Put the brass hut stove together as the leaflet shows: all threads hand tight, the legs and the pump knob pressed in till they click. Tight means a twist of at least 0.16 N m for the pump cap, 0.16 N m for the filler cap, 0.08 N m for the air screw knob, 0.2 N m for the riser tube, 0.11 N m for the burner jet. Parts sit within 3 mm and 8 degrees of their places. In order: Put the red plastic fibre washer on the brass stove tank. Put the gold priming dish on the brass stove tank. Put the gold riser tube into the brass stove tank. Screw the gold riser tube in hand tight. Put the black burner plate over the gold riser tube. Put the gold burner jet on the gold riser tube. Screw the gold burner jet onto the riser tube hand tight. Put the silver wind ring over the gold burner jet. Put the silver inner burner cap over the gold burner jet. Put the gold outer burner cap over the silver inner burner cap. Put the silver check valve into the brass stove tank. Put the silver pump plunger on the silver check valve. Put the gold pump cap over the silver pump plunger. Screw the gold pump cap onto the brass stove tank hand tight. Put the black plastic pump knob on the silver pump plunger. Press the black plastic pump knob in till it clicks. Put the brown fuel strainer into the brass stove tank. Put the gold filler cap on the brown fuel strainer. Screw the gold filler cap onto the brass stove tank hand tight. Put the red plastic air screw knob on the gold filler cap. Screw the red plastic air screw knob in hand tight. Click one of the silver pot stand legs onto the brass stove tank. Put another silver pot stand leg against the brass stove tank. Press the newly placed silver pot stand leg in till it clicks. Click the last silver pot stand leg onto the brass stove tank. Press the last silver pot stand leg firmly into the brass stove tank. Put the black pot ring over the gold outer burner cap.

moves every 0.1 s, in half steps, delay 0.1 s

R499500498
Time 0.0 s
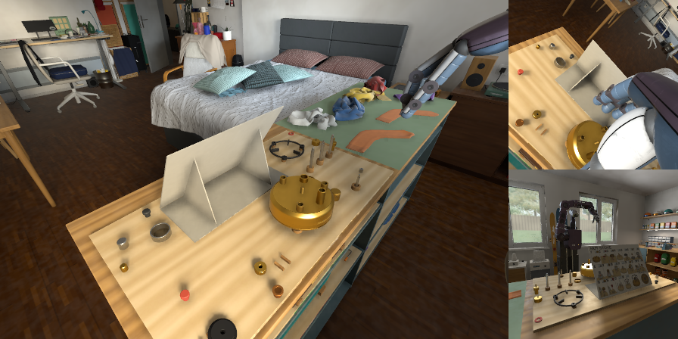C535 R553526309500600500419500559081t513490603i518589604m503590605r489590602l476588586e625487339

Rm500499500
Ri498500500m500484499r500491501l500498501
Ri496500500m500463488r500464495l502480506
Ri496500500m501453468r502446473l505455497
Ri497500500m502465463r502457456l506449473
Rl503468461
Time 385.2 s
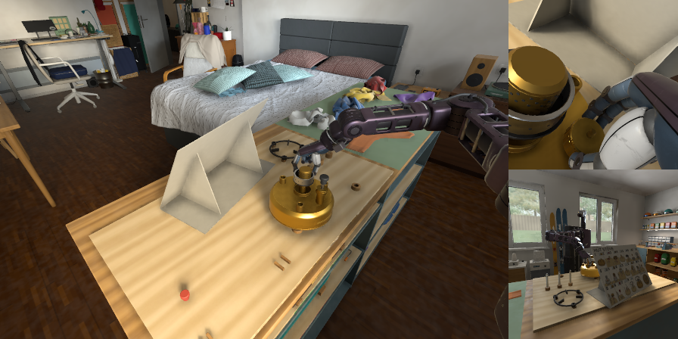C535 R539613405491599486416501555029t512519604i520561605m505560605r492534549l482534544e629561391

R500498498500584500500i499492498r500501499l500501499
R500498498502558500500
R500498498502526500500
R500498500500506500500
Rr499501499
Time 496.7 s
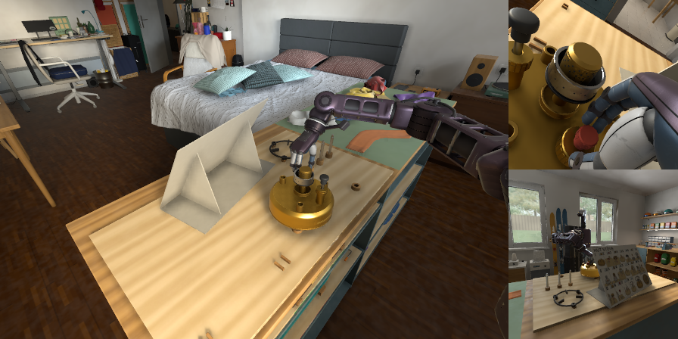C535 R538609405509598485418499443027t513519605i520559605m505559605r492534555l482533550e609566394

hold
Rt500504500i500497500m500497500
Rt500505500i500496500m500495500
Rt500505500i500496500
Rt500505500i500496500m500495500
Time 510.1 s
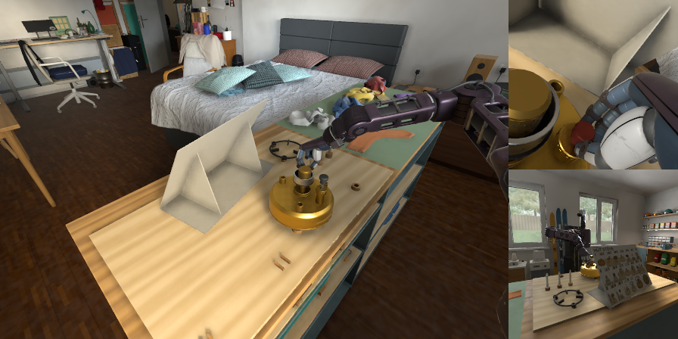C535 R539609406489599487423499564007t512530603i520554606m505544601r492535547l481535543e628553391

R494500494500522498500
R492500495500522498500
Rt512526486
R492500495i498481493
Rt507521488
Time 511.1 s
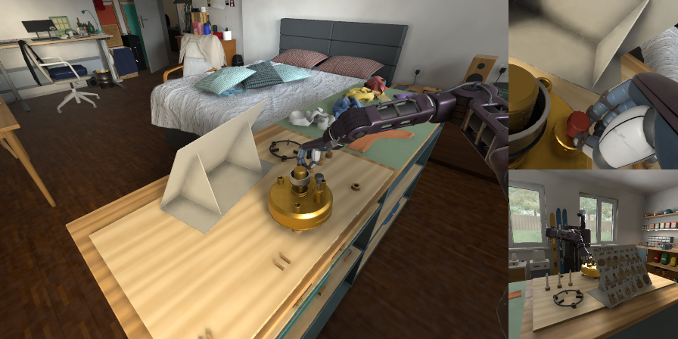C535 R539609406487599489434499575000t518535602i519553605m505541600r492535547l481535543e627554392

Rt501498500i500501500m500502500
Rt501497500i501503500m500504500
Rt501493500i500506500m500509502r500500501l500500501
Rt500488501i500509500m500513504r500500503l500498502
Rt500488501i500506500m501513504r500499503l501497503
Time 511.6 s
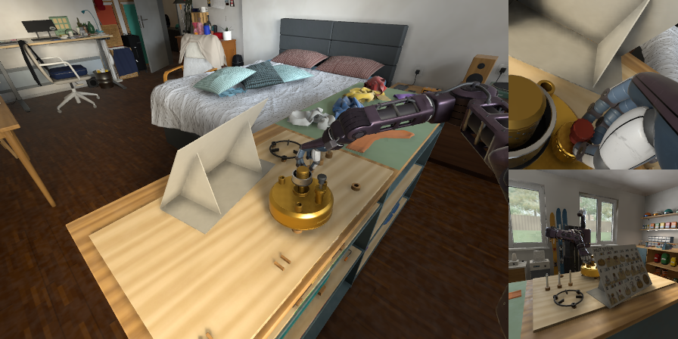C535 R539609406487599489434500575015t514525603i519559606m505547601r492535548l481535543e627554392

Rt499491501i501500500m501511504r500499505l500499503
Rt498497501m501506502r500499504l500500502
R500500498500502500500t499501501r500499504l500500501
R500500498t499502500r500500502l501500501
Rr500500502
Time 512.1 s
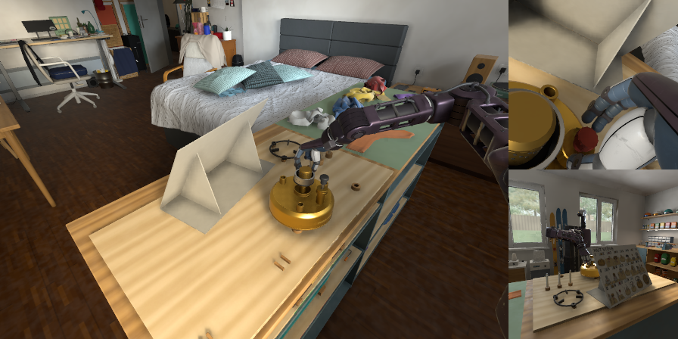C535 R538609405487599489434500575030t513517605i520560606m506560605r492534554l482533547e627554392

Rl500500501
Rl500500501
Rl500500501
Rl500500501
Rl500500501
R500492498t500501500i500498500m500499500l500500502
R500474498t500508499i499495499m499496499r500500499l501500501
R502450494502492498500t500501500i500498500m500499500r499500500
R503424484506474494500t500510498i499495499m500495499r500500499l500500499
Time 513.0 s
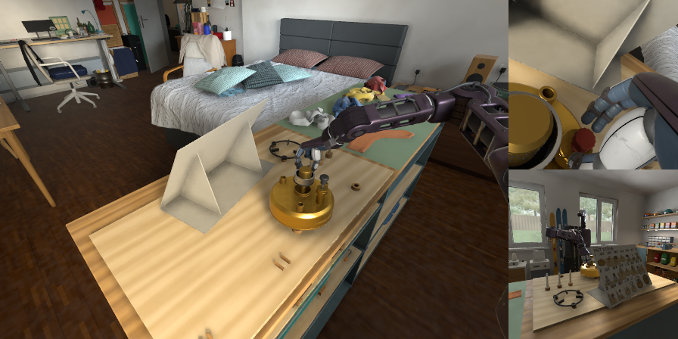C535 R539608405487599489434500576028t513519604i520559606m506560605r492534555l482533550e627554392

R506414474509454491500t500498500i500501500m500501500r500500501l500499500
R507428463513436489500m500501500
R509450461517432491500t500495501l500500501
R506472470516444493500
R505488480510462495500
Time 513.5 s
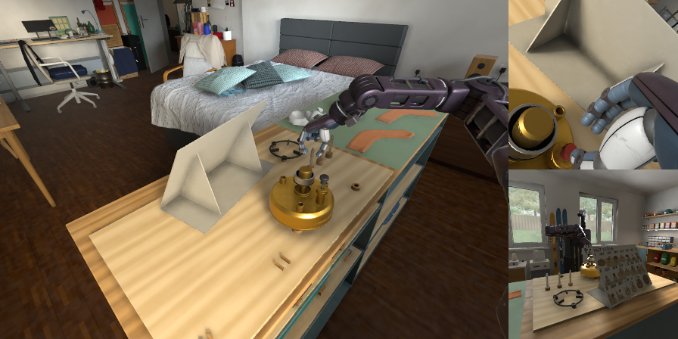C535 R541589399498600496409500541024t513521604i520558605m505558605r492534556l482532550e630551390

R501496488
hold
R498500498500500500500
hold
B500499501
B498494503
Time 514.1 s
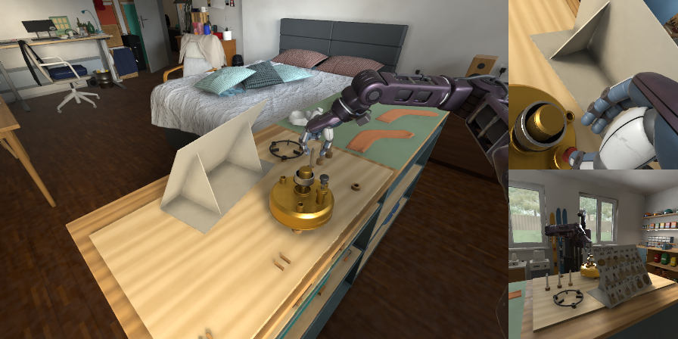C535 R541588397500600500403500525025t513520604i520558605m505558605r492534556l482533550e630551390

R500500498 B494486506
B490477511
B488469515
B485461519
B482454522
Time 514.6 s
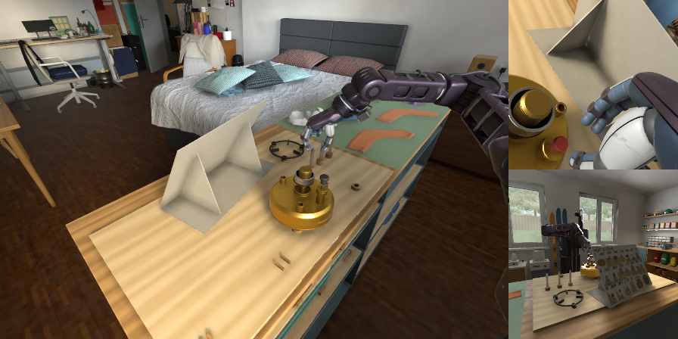C535 R544588403500600500402500522025t513520604i520558605m505558605r492534556l482533550e633551399

B480450524
B479445526
B478443528
B478442528
B478442528
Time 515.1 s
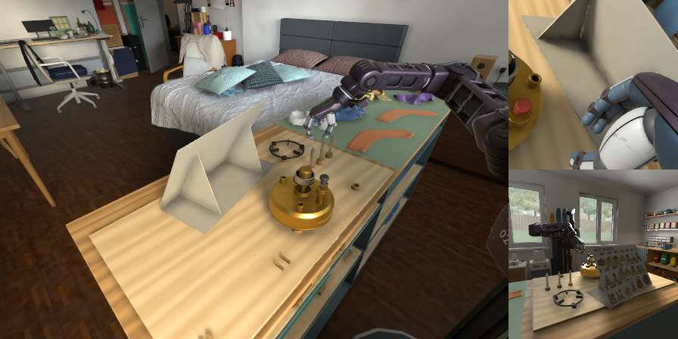C535 R549588421500600500401500512025t513520604i520558605m505558605r492534556l482533550e638551424

B479444527
B480446526
B482452523
B483456521
B485463518
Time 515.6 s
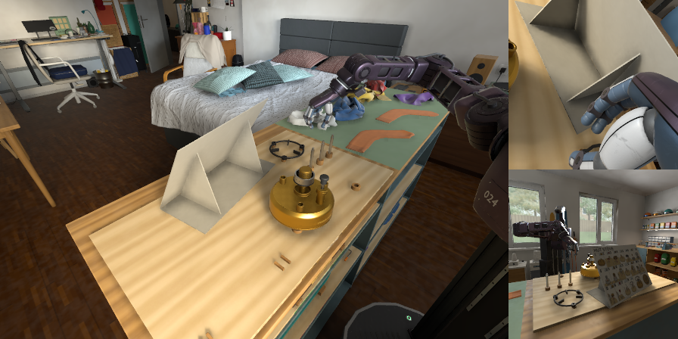C535 R552588440500600500400500503025t513520604i520558605m505558605r492534556l482533550e640551452

B488471514
B492481510
B496489506
hold
hold
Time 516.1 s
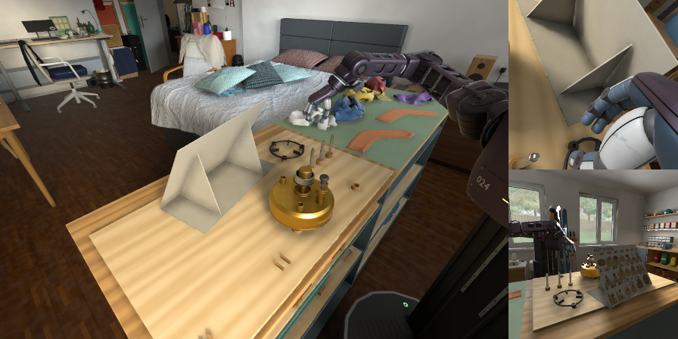C535 R553588447500600500400500499025t513520604i520558605m505558605r492534556l482533550e640551465

hold
hold
hold
R501518496500486500500
R500540490500470500500
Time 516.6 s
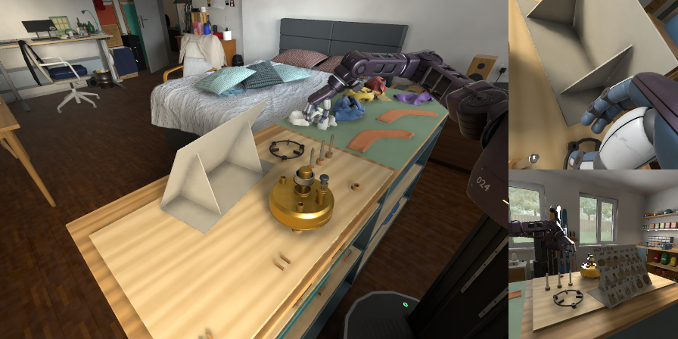C535 R553588447500600500400500497025t513520604i520558605m505558605r492534556l482533550e640551465

R500566488500464500500
R502582490500468500500
R501574494500482500500
R501556496500492500500
R501530496
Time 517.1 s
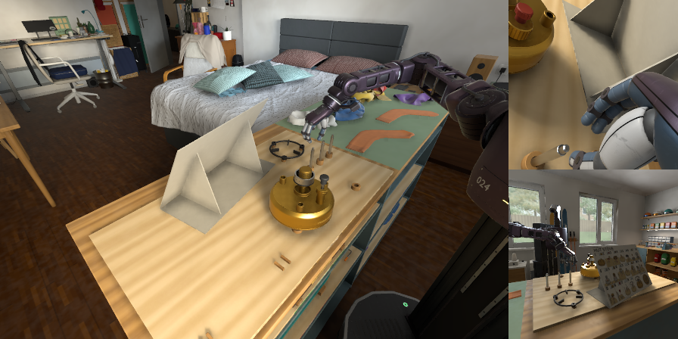C535 R553604445500600500404500474025t513520604i520558605m505558605r492534556l482533550e639552465

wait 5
R498498498
hold
hold
hold
R501516496
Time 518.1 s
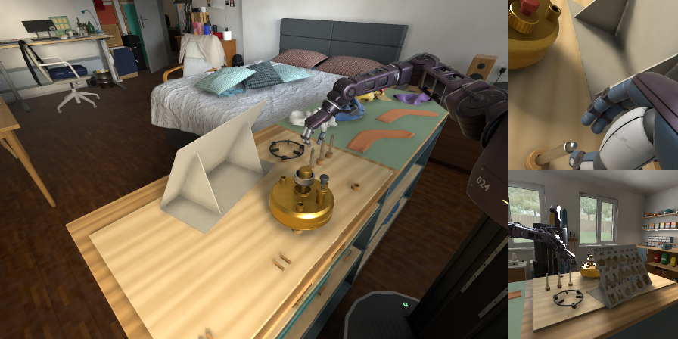C535 R553608445500600500404500473025t513520604i520558605m505558605r492534556l482533550e639552465

R503532496
R500540498
R500536498
R500522498
hold
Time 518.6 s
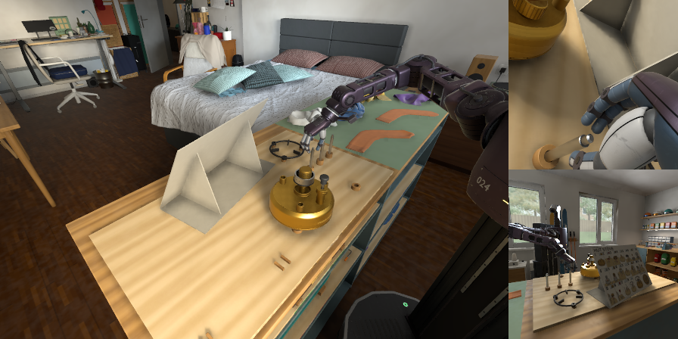C535 R553615445500600500404500473025t513520604i520558605m505558605r492534556l482533550e638553465

hold
hold
Rt500505500i500496500m500496500
hold
Rt500505500i500496500m500496500
Rt500504500i500496500m500496500
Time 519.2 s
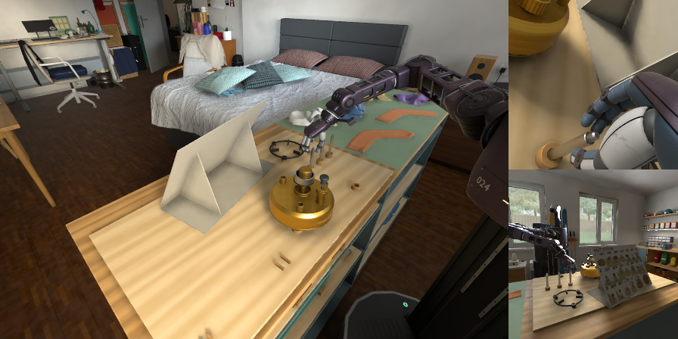C535 R553617445500600500404500473019t513523604i520555605m505556605r492534556l482533550e637553465

Rt500504500i500496500m500496500
Rt500504500i500495500m500496500
Rt500504500i500495500m500495500
Rt500504500i500495500m500495500
Rt500499500i500495500m500495500
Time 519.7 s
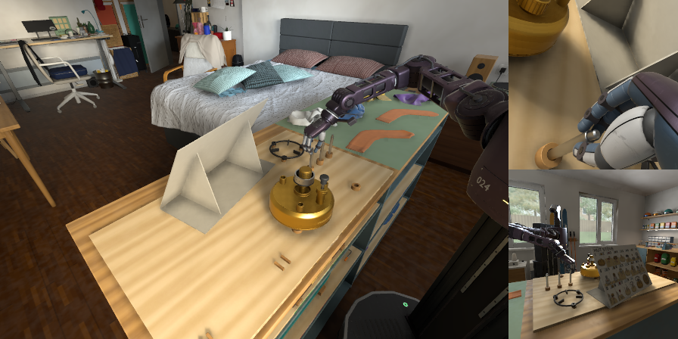C535 R553617445500600500404500473008t513529604i520549605m505550605r492534556l482533550e637553465

Rt500504498i500498499m500499499r500500499
Rt501512496i499496498m499497498r500500498l500500498
Rt502520493i498495497m499495497r500500497l501500498
Ri498493497m499493496
Ri498491497m500492496r500500498l501501498
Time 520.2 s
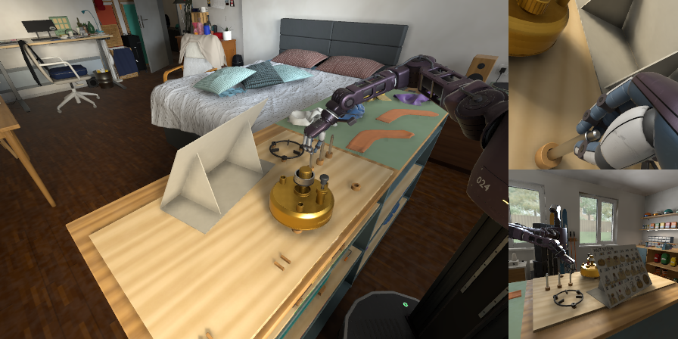C535 R553617445500600500404500473004t513531604i520547605m505548605r492534554l482533549e637553465

Rt501515494i498490496r500500498l501500498
Rr500500498l500500498
Rr500500498l500500498
hold
Rr500500498l500500498
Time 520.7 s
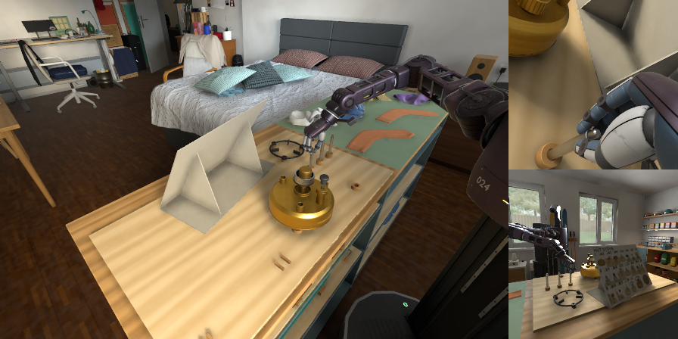C535 R553617445500600500404500473003t513531604i520547605m505548605r492534551l482533546e637553465

R501488496
R501466496r500500498l500501498
R494440491
R486416479500498500500
R472408458500492500500r500501499l500501499
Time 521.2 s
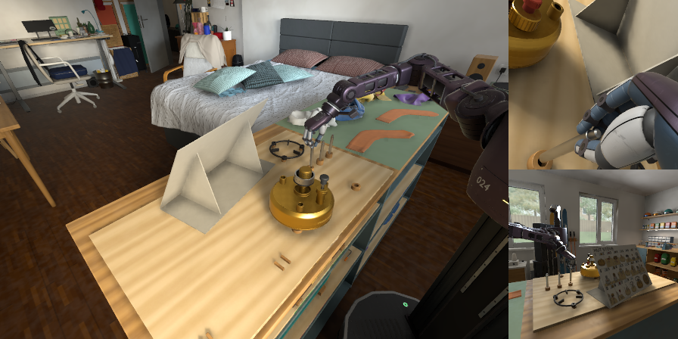C535 R552608444500600500404500473003t513531604i520547605m505548605r492534548l482534543e638552465

R454416436500488500500
R437432418500486500500
R431446409500484500500
R430458402500484500500r499501499e380544470
R429466398500484500500e384514460
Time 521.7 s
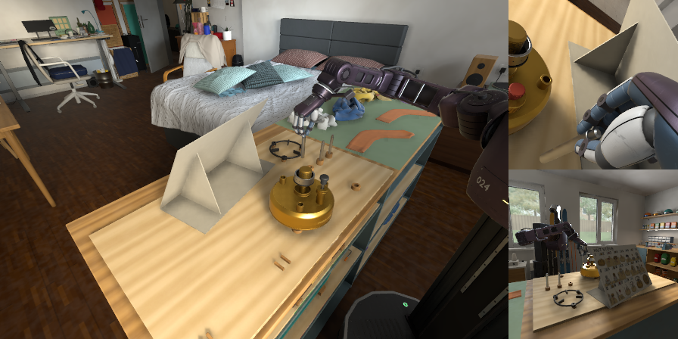C535 R538589425500600500408500461003t513531604i520547605m505548605r492535548l482535543e620563464

R430476400500484500500e393490454
R433490405500484500500e409480453
R451510429500488502500e442486466
R475530462500492502500
R494532489
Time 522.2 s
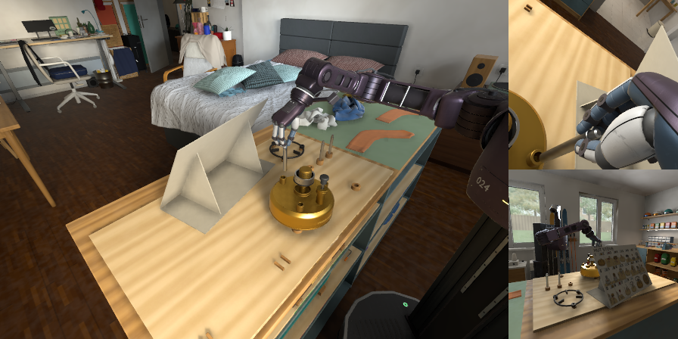C535 R521587403501600500414501449003t513531604i520547605m505548605r491535547l482535543e593562452

R500516498
R502504498
hold
hold
hold
R502498498
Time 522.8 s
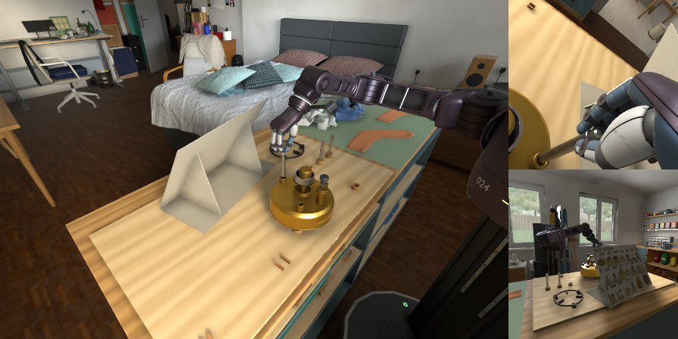C535 R521590403500600500414500449003t513531604i520547605m505548605r491535547l482535543e593564452

R504498499
hold
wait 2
R504502499501500504500
R506504499501500506500
R506502499501500506500
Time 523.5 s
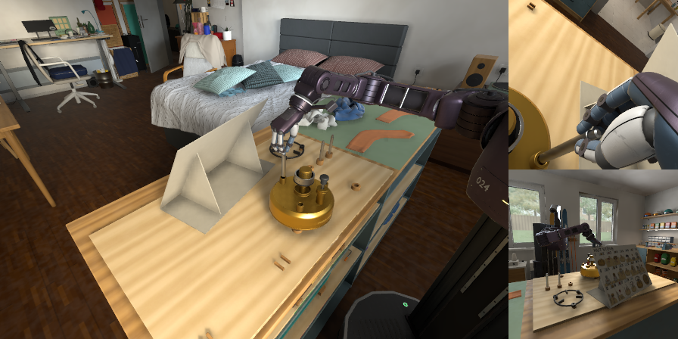C535 R521590403500600500414500449003t513531604i520547605m505548605r491535547l482535543e594564452

hold
hold
hold
hold
R503500496
R501504496
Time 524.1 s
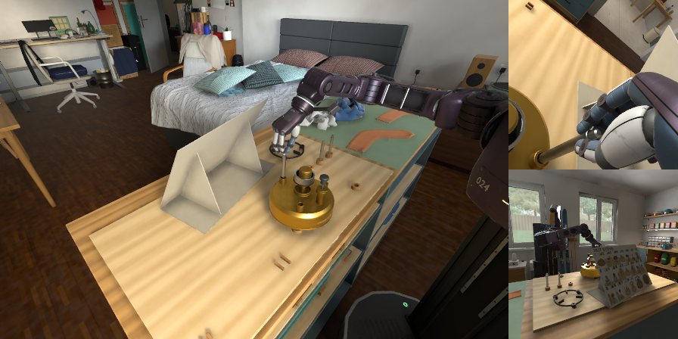C535 R522591403496600500414497449003t513531604i520547605m505548605r491535547l482535543e595564453

R500508498
R500510498
R502506498
hold
hold
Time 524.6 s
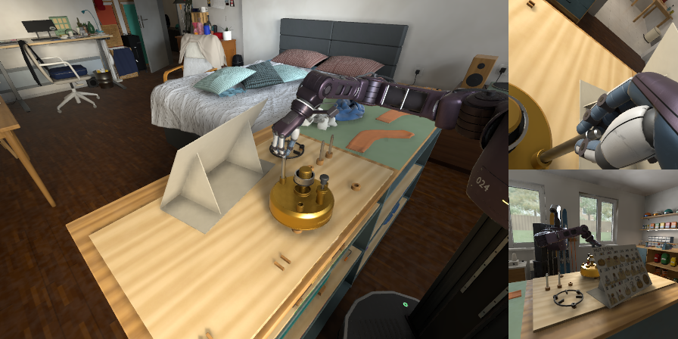C535 R522593403497600500414497449003t513531604i520547605m505548605r491535547l482535543e595565453

hold
R500512500
R500524500
R502520500
hold
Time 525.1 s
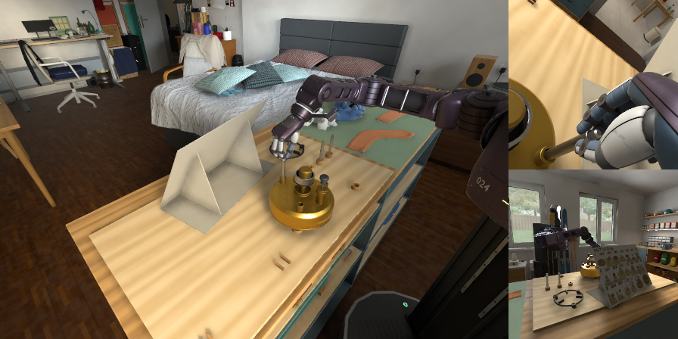C535 R522596403497600500414497449003t513531604i520547605m505548605r491535547l482535543e596566454

hold
hold
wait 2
R500506500t502519492i498489496m499489495r500501500
R502514500t502520491i498489495m499489494
R502520500t502520491
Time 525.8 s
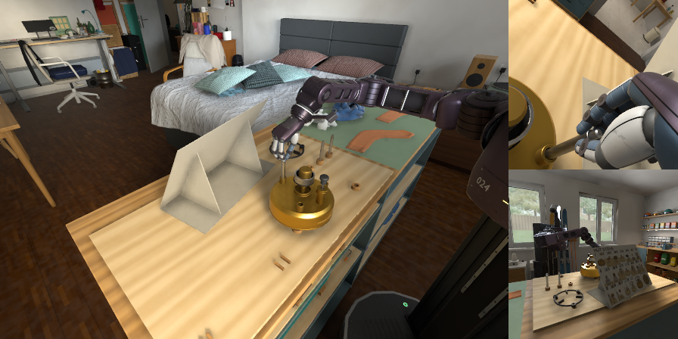C535 R522597403496600500414497449002t513532604i520546605m504548605r491536547l482535543e596567454

R500522500i497490496m500488494
hold
R498518500
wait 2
R498512502
R498504502
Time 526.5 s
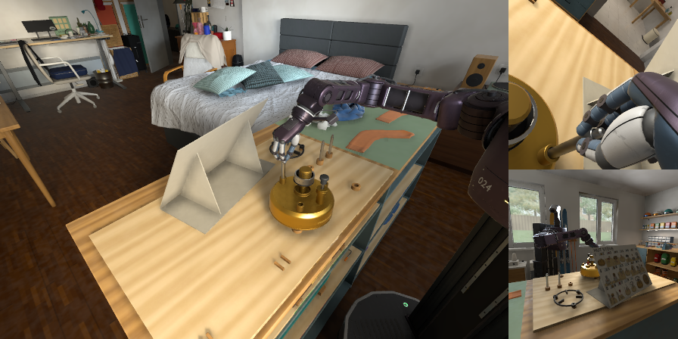C535 R522598403495600500414496449001t512533603i519546605m503547604r491536547l482535543e596567454

R498498500i498489495m502488494
R498494500t503520491m502490495
R500494500
R500494498
hold
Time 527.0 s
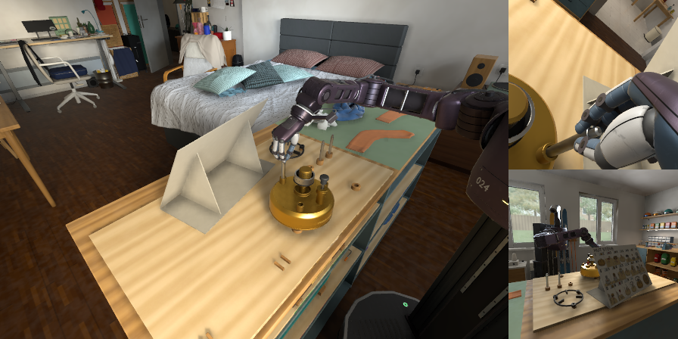C535 R522597404497600500414497449002t515533603i521546605m506548605r491536547l482535543e596567454

R500494498
Rt500516494i497492497m499491496
Rt500505498i499497499m500497498
Rt500499500i500501500m500501500
Rt500497500i500503500m500503500
Rt500495500i500505500m500505500
Rt499489500i500511499m500510499r500499504l500499503
Rt499491500i500511499m500508499r500499503
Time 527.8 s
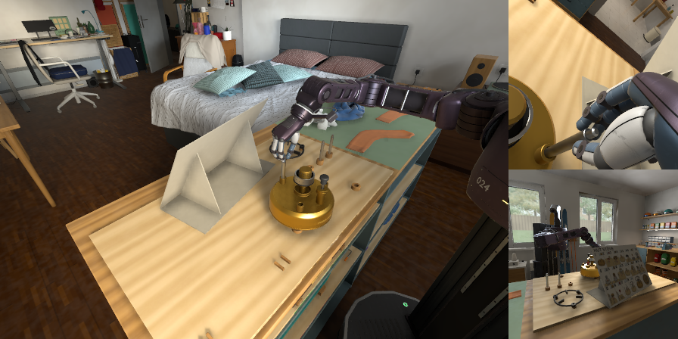C535 R522596404496600500414497449011t514528604i522551605m506552605r491536547l482535543e596567454

Ri498507500m500504500r500498506l501498505
Ri498501500r500500503l500500503
Rr500500503
R501496496i500498500r500500502l500500501
R503476496t499500501r500499503l500500501
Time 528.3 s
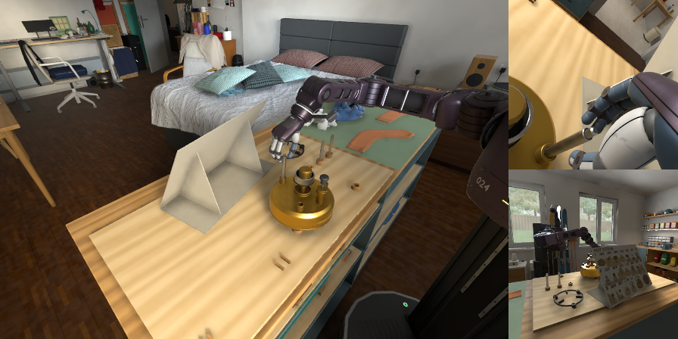C535 R522596404496600500414497449025t513520604i520559605m506558605r491535553l481534548e596567454

R505450503r500500501
R522432525r500500501l500500501
R543426551
R566442577500500498500
R579468593
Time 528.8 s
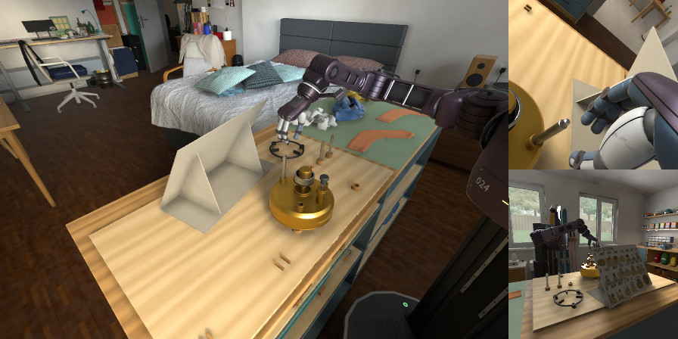C535 R528582411496600500414497449025t513520605i520558605m506558605r491534555l481534549e600562456

R584492600498500498500
R585508603499500496500
R584520600
R582532600
R578548597501502496500e606482503
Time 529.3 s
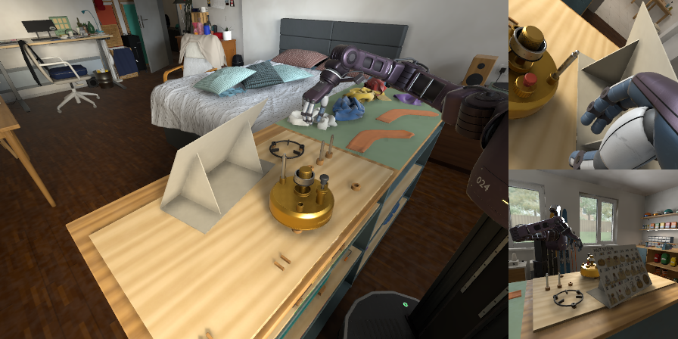C535 R548582435498600500414498449025t512520605i520558605m506558605r491534555l481534549e629558465

R570562588e589486495
R557580571e569492493
R542592553e544500495
R523582527e517502497
R509558508
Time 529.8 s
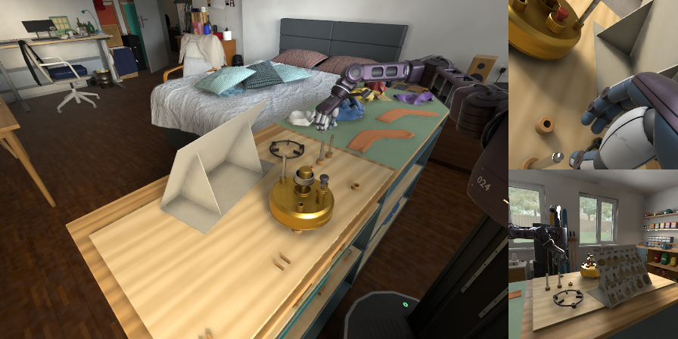C535 R566602458499600499414499449025t512520605i520558605m506558605r491534555l481534549e650554464

R500532500
R498510498
hold
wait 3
R496500497
hold
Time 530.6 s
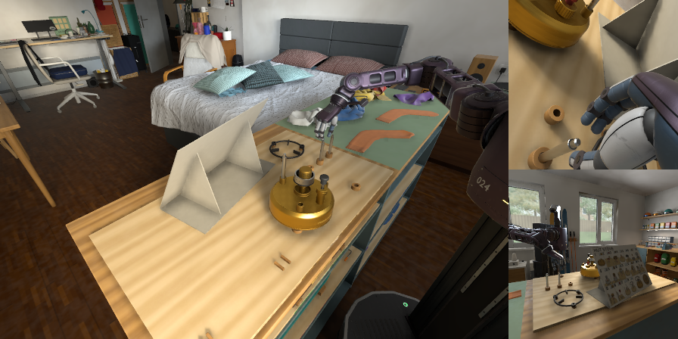C535 R566608458500600500414500449025t512520605i520558605m506558605r491534555l481534549e650554464

hold
R499498496
hold
R498502498
R496516497
R496532497
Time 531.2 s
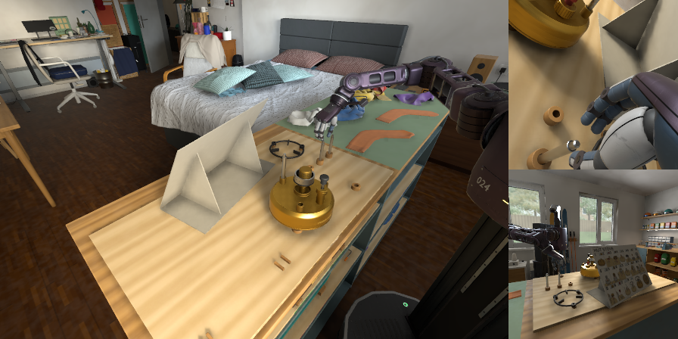C535 R566608458500600500414500449025t512520605i520558605m506558605r491534555l481534549e650555464

R498538498
R498534498
R498522498
hold
hold
